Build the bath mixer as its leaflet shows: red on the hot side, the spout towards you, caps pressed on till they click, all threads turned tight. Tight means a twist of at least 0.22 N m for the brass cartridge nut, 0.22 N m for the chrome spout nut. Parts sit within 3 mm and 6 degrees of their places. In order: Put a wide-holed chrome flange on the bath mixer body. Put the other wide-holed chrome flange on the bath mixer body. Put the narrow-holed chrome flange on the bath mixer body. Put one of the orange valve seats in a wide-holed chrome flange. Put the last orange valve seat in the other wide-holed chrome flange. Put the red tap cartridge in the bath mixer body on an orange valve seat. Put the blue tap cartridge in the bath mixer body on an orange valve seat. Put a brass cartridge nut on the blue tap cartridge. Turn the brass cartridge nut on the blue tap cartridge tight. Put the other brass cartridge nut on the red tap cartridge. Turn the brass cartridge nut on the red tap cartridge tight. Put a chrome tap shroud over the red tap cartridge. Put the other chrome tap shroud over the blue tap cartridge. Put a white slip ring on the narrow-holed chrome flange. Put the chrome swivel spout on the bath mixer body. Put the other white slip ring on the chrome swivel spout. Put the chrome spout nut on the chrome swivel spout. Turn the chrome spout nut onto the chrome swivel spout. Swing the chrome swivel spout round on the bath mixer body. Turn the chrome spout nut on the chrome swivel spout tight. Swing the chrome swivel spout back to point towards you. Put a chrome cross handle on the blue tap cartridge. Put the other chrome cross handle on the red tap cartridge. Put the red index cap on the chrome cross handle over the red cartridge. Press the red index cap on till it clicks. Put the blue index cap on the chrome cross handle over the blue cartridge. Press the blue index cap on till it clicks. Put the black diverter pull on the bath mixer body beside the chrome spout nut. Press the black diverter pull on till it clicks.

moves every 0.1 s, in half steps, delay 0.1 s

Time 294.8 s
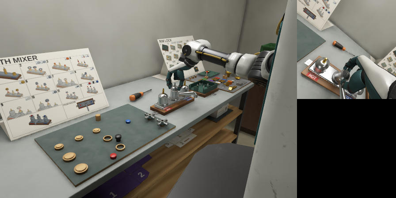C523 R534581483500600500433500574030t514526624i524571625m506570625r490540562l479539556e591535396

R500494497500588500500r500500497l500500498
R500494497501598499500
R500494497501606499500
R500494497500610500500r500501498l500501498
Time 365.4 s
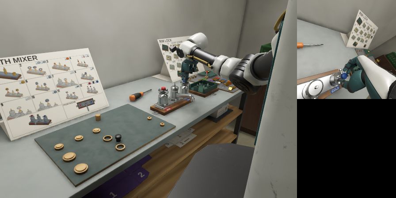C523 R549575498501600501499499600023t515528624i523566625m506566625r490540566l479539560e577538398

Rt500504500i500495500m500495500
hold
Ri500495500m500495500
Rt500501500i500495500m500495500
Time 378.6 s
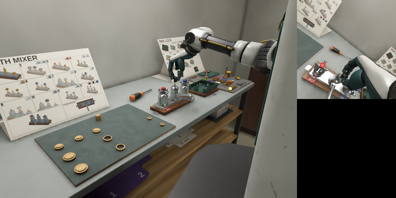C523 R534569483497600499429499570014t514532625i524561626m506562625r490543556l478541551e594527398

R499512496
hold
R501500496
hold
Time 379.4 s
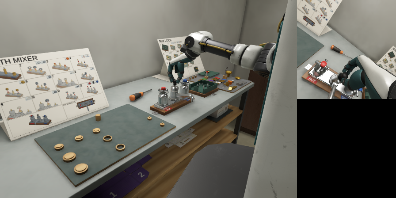C523 R533572483497600499429499570015t514532625i524561626m506562625r490543556l478542551e594529397

Rt500497500i500503500m500503500
Rt500497500i500503500m500503500
hold
R500494497t500494500i500506500m500505500r500499502l500499501
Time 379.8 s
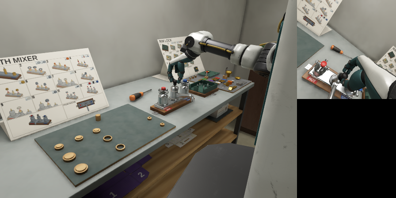C523 R534572483497600499429499570021t514529625i524564626m506566625r490543556l478542551e594529397

R500478497t501495500m500503500r500497503l500499504
R504464496r500498506l500499503
R517470491r500499504l501499505
R531486489l500500503
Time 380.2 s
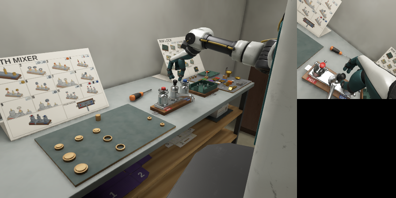C523 R534568483497600499429499570030t514524625i524569626m506569625r490540559l478540554e595526398

R534496486r500500502l500500503
R520502489r500500502l500500502
R506510492r500500502
R499516496r500500502
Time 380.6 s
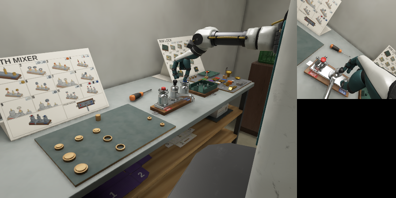C523 R539568481497600499429499570030t515524625i524570626m506569625r490540563l478540558e603511398

R499518496r500500502l501500501
R501526493i500501500r500500502
R504532493l501499501
R504532493i501503501
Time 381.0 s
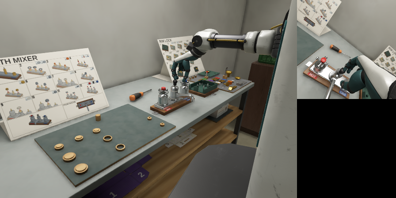C523 R539569481496600501429496570029t515524625i523567625m506569625r490540566l479540559e602515397

Ri501503501
R504530493i501504502
hold
Ri501505503
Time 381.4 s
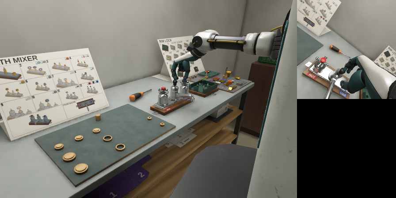C523 R538569481495600502429495570029t515524625i523566624m506569625r490540566l479539560e602516397

R504524490t500503500i501501502m501498500
R504504490t501506499i500503501r500500499l500500499
R503484494t501509498i499500500m500497499r500500497l500500497
R492480500t501508498i500498499m500497499
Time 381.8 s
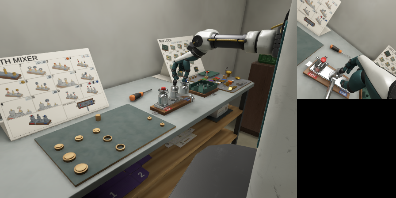C523 R539569481496600500429497570025t515528624i524569625m507567625r490540565l479539559e603515397

R476482504i500497500r500500497l501500497
R466492503t499495501i501500501m500501501r500500502l500500502
R473506501t499497501m500500501
R487524499t499495502i500500501m500501501r500500502l500500502
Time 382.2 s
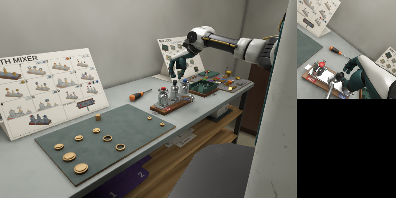C523 R534567483497600499429498570020t515531623i524567625m506566625r490540564l479539558e596524398

R500526497i500499500r500500501l500500501
R503516497
R501504496t500499500
hold
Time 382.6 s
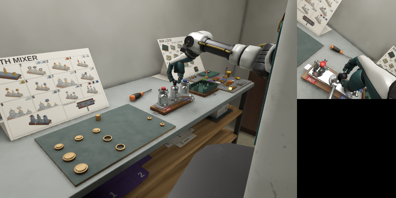C523 R534572483497600499429499570023t515528625i524566626m506566625r490540565l479539559e593529397

hold
Rt500505500i500496500m500496500
Rt500506500i500495500m500495500
Ri500494500m500495500
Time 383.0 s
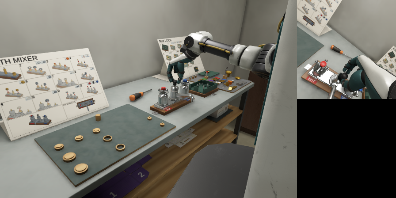C523 R533572483497600499429499570020t515529625i524564626m506564625r490540566l479539559e593529397

Rt500501500i500494500m500499500
Rt500504499i499498499m500498499
Rt501509497i499497498m500496498r500501499l500500499
Rt501508498i499499499m500497499r500500497l501500497
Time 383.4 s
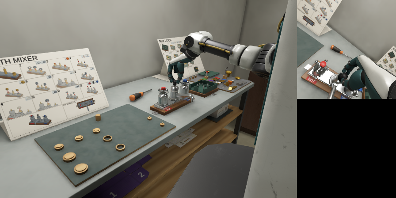C523 R533572483497600499429499570016t515530625i524561626m506562626r490540566l479539559e593529397

R501494496
R500492497t500506499i500498500r500500497
R500492497i499497499r500501498l500501498
hold
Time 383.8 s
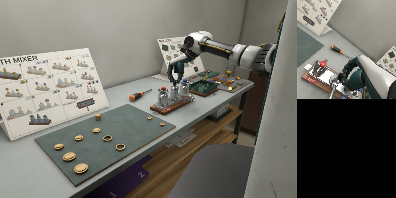C523 R533572483497600499429499570016t515531625i524562626m507562626r491540562l479539556e593529397

Rt501507498i499497499m499496498r499501498l500501498
Rt501508498r499501498
Rt501509497i500496499r499501498l500501498
Rr500501498
Rt500507498i500497499m500497499
Rt500503500i499499500m500499500r500500499
Rt500499500i499501500m500501500r500499501l500499501
Rt500497500i500503500m500503500
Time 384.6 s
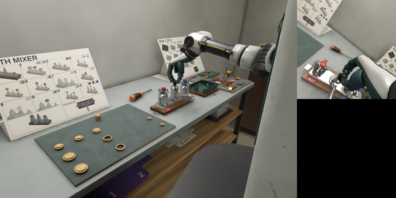C523 R533572483497600499429499570016t515530625i524562626m506562626r490542558l478541553e593529397

Rt500496500i500505500m500505500r500500501
Rt500496500i500505500m500504500
Ri500503500r500500502l501500502
Rt500499500r500499503
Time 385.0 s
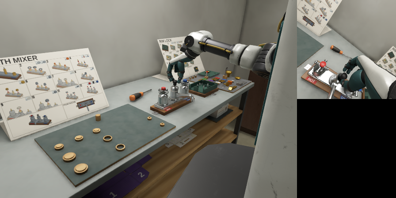C523 R533571483497600499429499570025t515526625i524567626m506567626r490541560l478540554e593529397

Rr500498503l500500502
Rr500499503l500500502
hold
Rr500500502l500500502
Rr500500502
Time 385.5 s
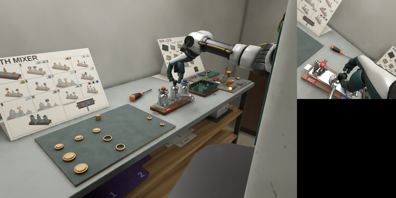C523 R533571483497600499429499570026t515526625i524567626m506567626r490540565l478540558e593529397

R500494497
R500480497l501500501
R501462496t500498500i500503500m500503500
R501438496t500488500i500512500m500512500l500499501
R501422496l500499501
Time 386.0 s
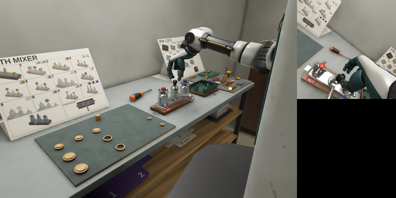C523 R534567483497600499429499570029t515525625i524569626m506569626r490540566l479540559e594527398

R500416497501500499500
R499422496500500497500
R500434494500500497500
R500448494500500497500
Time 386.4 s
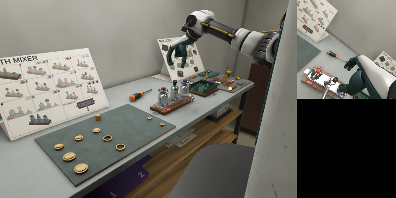C523 R533551483498600499429499570050t515514625i524579626m506579626r490540566l479539560e593522400

R501462496
R500476497501500499500
R500484497
hold
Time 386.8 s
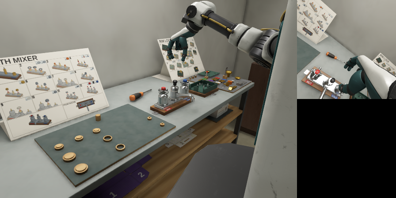C523 R534544483500600500429500570050t515514625i524579626m506579626r490540566l479539560e591521401

hold
hold
hold
hold
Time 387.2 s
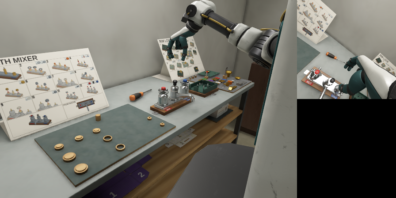C523 R533544483500600500429500570050t515514625i524579626m506579626r490540566l479539560e591521401

hold
hold
hold
hold
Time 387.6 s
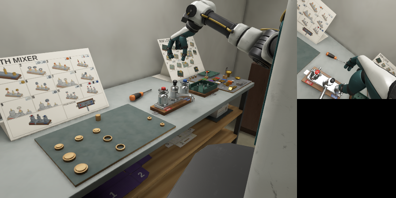C523 R533544483500600500429500570050t515514625i524579626m506579626r490540566l479539560e591521401

done
